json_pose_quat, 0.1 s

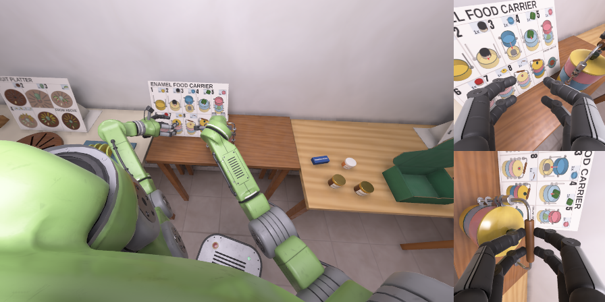R 570 219 224, 73 25 -63, 60 21 77, 10, tips 18 -12 146, 18 14 146, -18 14 146, -18 -12 146. L 516 443 196, 77 -28 -57, -34 -94 -1, 43, tips 19 30 147, 18 -30 147, -18 -30 147, -18 29 147. Base. Camera 99 25 774, 52 17 -84, 32 -95 0
{"right": {"position": [0.570, 0.219, 0.224], "rotation": [0.250, 0.522, 0.738, 0.347], "gripper": 0.010, "thumb": [0.018, -0.012, 0.146], "index": [0.018, 0.014, 0.146], "middle": [-0.018, 0.014, 0.146], "ring": [-0.018, -0.012, 0.146]}, "left": {"position": [0.516, 0.443, 0.196], "rotation": [0.078, 0.872, -0.155, 0.457], "gripper": 0.043, "thumb": [0.019, 0.030, 0.147], "index": [0.018, -0.030, 0.147], "middle": [-0.018, -0.030, 0.147], "ring": [-0.018, 0.029, 0.147]}, "base": [0.000, 0.000, 0.000]}

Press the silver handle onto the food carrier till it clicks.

{"right": {"position": [0.569, 0.220, 0.215], "rotation": [0.250, 0.521, 0.738, 0.347], "gripper": 0.000, "thumb": [0.018, 0.000, 0.140], "index": [0.018, -0.005, 0.137], "middle": [-0.018, -0.005, 0.137], "ring": [-0.018, 0.006, 0.138]}, "left": {"position": [0.516, 0.443, 0.195], "gripper": 0.044, "middle": [-0.018, -0.031, 0.147], "ring": [-0.018, 0.030, 0.147]}}
